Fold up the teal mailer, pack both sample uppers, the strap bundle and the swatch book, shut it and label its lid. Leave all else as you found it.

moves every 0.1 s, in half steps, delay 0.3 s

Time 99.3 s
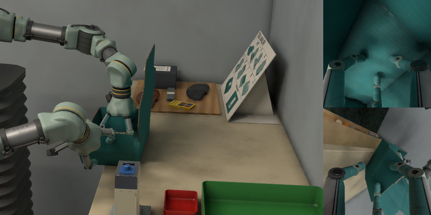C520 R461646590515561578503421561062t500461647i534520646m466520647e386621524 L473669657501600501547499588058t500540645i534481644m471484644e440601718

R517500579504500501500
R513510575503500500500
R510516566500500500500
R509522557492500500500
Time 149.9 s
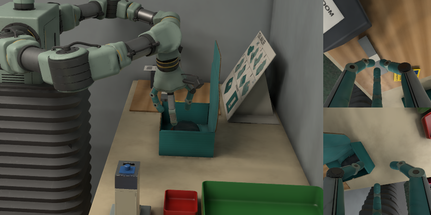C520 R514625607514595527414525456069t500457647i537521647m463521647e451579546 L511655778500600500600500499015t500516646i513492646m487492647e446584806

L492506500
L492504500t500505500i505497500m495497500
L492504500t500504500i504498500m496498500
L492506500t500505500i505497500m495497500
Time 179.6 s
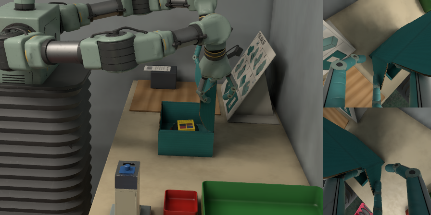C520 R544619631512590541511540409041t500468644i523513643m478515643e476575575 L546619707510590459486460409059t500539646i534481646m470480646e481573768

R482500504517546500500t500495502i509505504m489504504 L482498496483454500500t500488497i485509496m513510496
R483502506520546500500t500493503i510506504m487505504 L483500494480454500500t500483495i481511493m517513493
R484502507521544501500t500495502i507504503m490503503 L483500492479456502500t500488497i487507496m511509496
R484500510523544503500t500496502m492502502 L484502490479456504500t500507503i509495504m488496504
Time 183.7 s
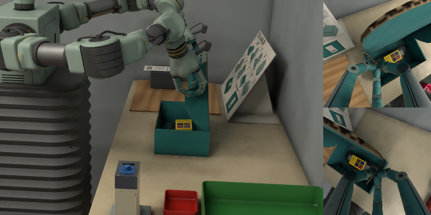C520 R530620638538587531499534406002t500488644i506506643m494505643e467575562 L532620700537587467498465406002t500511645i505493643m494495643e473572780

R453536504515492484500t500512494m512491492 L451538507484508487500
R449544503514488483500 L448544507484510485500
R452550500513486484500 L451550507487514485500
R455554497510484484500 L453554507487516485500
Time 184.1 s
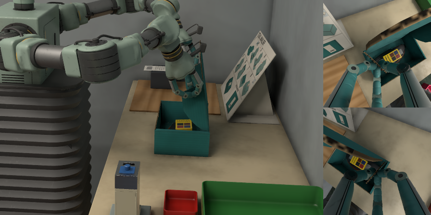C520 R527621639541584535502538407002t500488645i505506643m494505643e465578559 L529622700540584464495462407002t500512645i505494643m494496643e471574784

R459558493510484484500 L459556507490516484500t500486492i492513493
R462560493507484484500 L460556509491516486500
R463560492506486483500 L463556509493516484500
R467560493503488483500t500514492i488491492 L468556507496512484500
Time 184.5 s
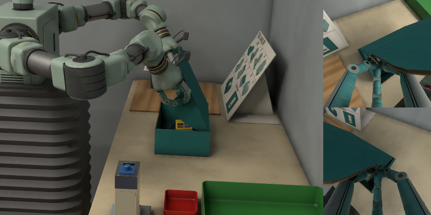C520 R519628639546577544512543411002t500487645i506506643m495504643e458587551 L521629702545577455485457411002t500513646i505494643m494497642e465583792

R472556494503492486500 L472552506497510486500t500489494i497509497m504503497
R479548496501494490500t500514493 L477542503499506487500i496510497m505503497
R484534496500496494500 L484530501i497509497m504502497
R490520499500498497500
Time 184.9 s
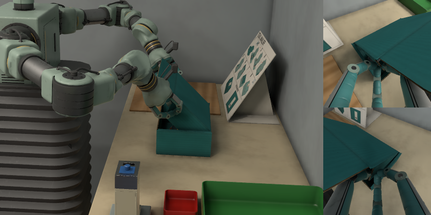C520 R513637638550571550524544413002t500487646i506505643m495504643e451595546 L515638703548571448473456414002t500513646i506495643m495497642e459591798

hold
L497498500500502500500
hold
hold
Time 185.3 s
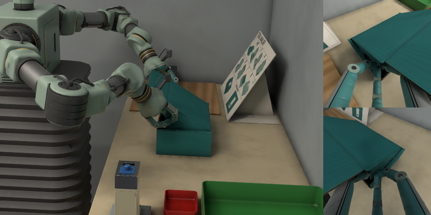C520 R511643637552568551528542414002t500486646i507505643m496504643e448600545 L513645703550568447469457415002t500513646i506495643m494497642e456596799

hold
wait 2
L499496499
hold
Li498509497
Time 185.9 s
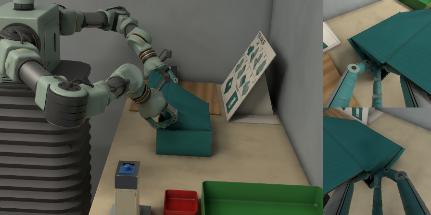C520 R511644637553568551528542414002t500486646i507505643m496504643e448600544 L512645704550568447469457415002t500513646i506495643m494497642e456596799

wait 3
Rt500514492m510493493 Lt500491495i498505498m504502498
R494500497t500509494i493495495m504496496 L496494499t500497498i500502499m501501499
R490496496t500500498i503501500m494502501 L493490501t500501500i501500500m499500500
R480482489t500494500i511505503m487506504 L482476510t500502500i502499500m498499500
R467466482500498500500t500493501i511506504m487507505 L475460520499498501500t500503500i503498500m497498500
R462458473496492501500t500494501i509505503m487506504 L476450533499494507500t500504500i504498500m496498500
R460458472489484503500t500498500i504502501m495503501 L490446541497486514500t500504500i505498501m494497502
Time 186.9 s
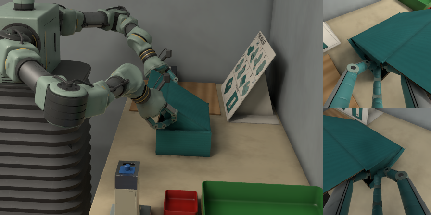C520 R510643637552568551528543414006t500484646i508505643m494505642e448600544 L512644704550568447468457415005t500515646i507494643m493496642e456596799

R465466470479476504500m499500500 L512448551497478523500t500504500i507497502m492496503
R469476472473470504500t500501500 L529448554496472530500t500504500i508497503m492495503
R470482470469466506500e499472496 L538448558496468533500i506497502e499456501
R470484470469464506500e500454500 L543450556496466535500t500503501i505498502m495497502e503468500
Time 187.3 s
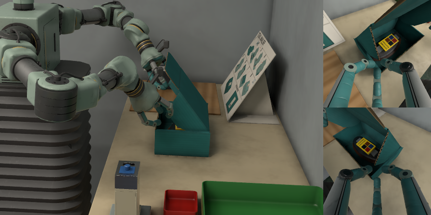C520 R504637633549571551533540414027t500479646i518511646m481511647e443595541 L509636709549570448474455415015t500519646i512492644m489494643e451592803

R469482472468462507500e501466501 L548454545497466534500t500501500e521462484
R469480472469462506500e506450503 L557460528496464533500t500502500i503499501m497498501e537466472
R467484476469462509500e511456508 L569470507497464531500i502499500
R467484479472462509500 L579478491499462530500t500502500i502499500m498499500
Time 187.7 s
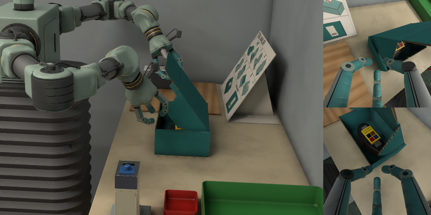C520 R499635628537580546548526416026t500479646i518510646m482510647e442589539 L516629719544578455499450413028t500523647i519489646m481489646e450585804

R467484485473460510500 L586482481502462530500
R465484490476458510500 L588482477502460530500t500502500i502499500m498499500
R465482496477456511500 L585482474500460528500
R465484499479456513500 L578486470502458527500t500502500i502499500m498499500
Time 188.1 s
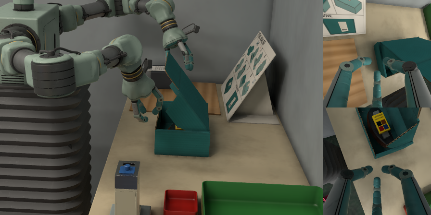C520 R494633623525589538565514425025t500479646i518510646m482510647e443581540 L527624721538584462527451417033t500525647i521488647m479488647e458580798

R466484500480458511500 L561490456503458525500i501499500
R467484499482462510500 L541496439504458524500t500502500i502499500m498499500
R476488499486472509500 L524500422504458521500t500501500i501499500
R483492500492482506500 L512502414504458521500t500502500i502499500
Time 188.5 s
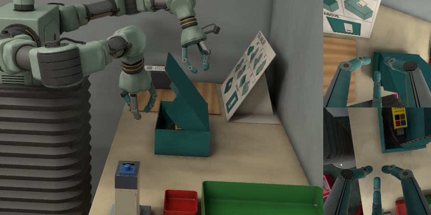C520 R488631622510595531581510442025t500479646i518510646m482510647e446576543 L542622717530591470553458426037t500527647i523487647m477487647e471576784

L508502409506456520500t500501500i501499500
L505504409506456523500t500502500i501499500m499499500
L501504411507456521500t500501500i501499500
L495504411507456518500t500502500i502499500m498499500
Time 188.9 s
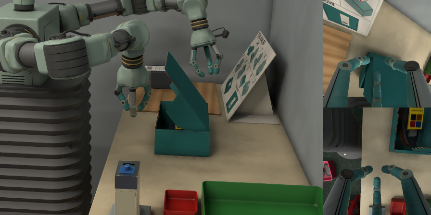C520 R484629622501597524589510455025t500479646i518510646m482510647e449572546 L546623704524595479574468441041t500529647i525486647m475486647e480572768

L485504412509456517500t500501500
L478502414510456516500t500502500i502499500m498499500
L476502417510456516500t500501500
L476504420510456516500t500502500i502499500m498499500
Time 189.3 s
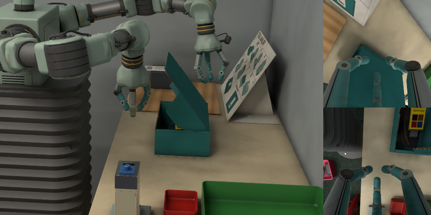C520 R484629622501597524589510456025t500479646i518510646m482510647e449572546 L547624689516598488590480462044t500531647i526485647m474485647e487570749

L478504431509462514500
L481502445507470510500
L489500469
R497496503 L493498487501492501500
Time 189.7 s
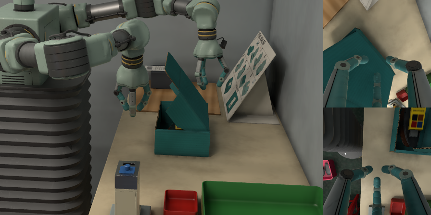C520 R484629621501597524589510456025t500479646i518510646m482510647e449572546 L543625675509600497599491485048t500532647i528484647m472484647e489568731

hold
hold
L496498501500500500500
hold
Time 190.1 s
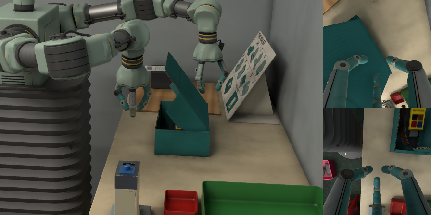C520 R484629621501597524589510455025t500479646i518510646m482510647e449572546 L542625669505600500600495495050t500533647i529483647m472484647e489568721

hold
L497498503
R500496503 L497498506
hold
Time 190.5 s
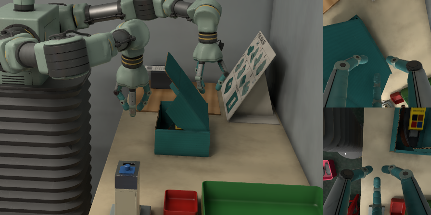C520 R484629621501597524589510456025t500479646i518510646m482510647e449572546 L542625669505600500600495496050t500533647i529483647m472484647e489568720

hold
R499498504
hold
hold
hold
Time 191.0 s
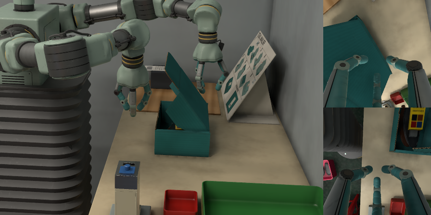C520 R484629622501597524589510455025t500479646i518510646m482510647e449572546 L542626670505600500600495496050t500533647i529483647m472484647e489568721

Rt500503501i500500501m500500501
Rt500516500i499501504m501500504
Rt500536495i496501506m503498506
Rt500544487i495501507m503498507
Rt500536484i495500505m503497505
Rm503498502
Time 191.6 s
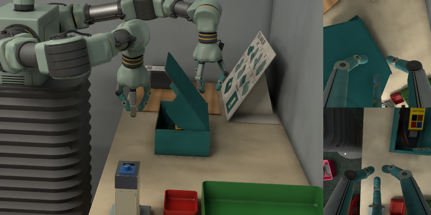C520 R484629622501597524589510456020t500489647i518511649m481511649e449572546 L542626670505600500600495496050t500533647i529483647m472484647e489568721

Rt500509494
hold
Rt500503498
L492502503
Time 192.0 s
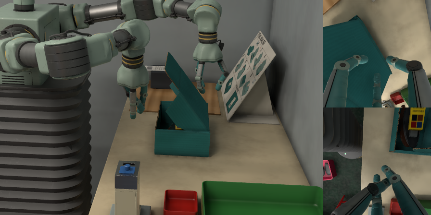C520 R484629622501597524589510456029t500530632i514513656m484509656e449572546 L542626670505600500600495496050t500533647i529483647m472484647e489568721

L483506503
L473514504
R496498504 L465522504
R493500518497498500500 L465532504500502497500
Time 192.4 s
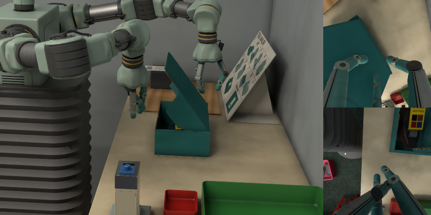C520 R484629622501597524589510456030t500534630i513512656m485508655e449572546 L541626670505600500600495496050t500533647i529483647m472484647e489568721

R486506542496494499500 L469544503499502493500
R478512574493488499500 L479552504499502487500
R471520601492482497500 L486556506499500484500
R465524618490480496500 L490560504499500482500
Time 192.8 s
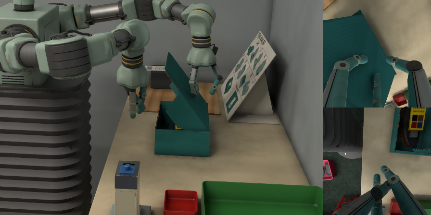C520 R484629623501597524589510456030t500534630i513512656m485508655e450572546 L537630670506600500600494495050t500533647i529483647m472484647e490570725

R462526626490478496500 L492560503497500477500i500499500m500498500
R464526627490480496500 L493558501498500476500
R469528627492482497500 L496548501498500479500m499497501
R482530626494486497500 L499534501500500486500i501497501m498497501
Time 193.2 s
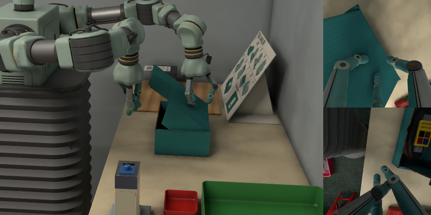C520 R479633639500598519593506464030t500534630i513512656m485508655e462570557 L535639670516599499599484495048t500533647i528485646m472485646e490575731

R498534624 L501520501500500492500
R509536610499496499500 L510504501m497498501
R515534588 L525490500499500496500i502499501
R513526558 L551484497499500493500
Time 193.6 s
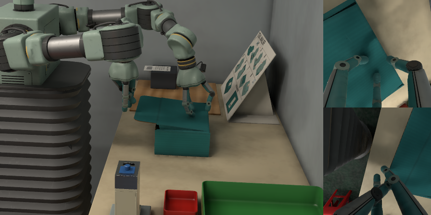C520 R474638660501599514596503474030t500534630i513512656m485508655e477570580 L535646670526596499596474495048t500533647i527483646m473483646e491580735

R507516530 L579484494499500487500m498500501
R501508510 L590498494500500483500i502500500m499501501
Rt500499501 L585514494500500483500i500501500m500501500
L561530495500500486500m502502500
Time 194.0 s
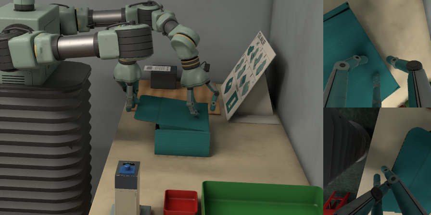C520 R477644674500599513597503475030t500534630i513512656m485508655e484573597 L540645670529596498596471495051t500533647i528482647m471482647e491580734

Rt500498502 L533540498m502501499
L510538501
Rt500498502 L496526501
Rt500499501 L493512501
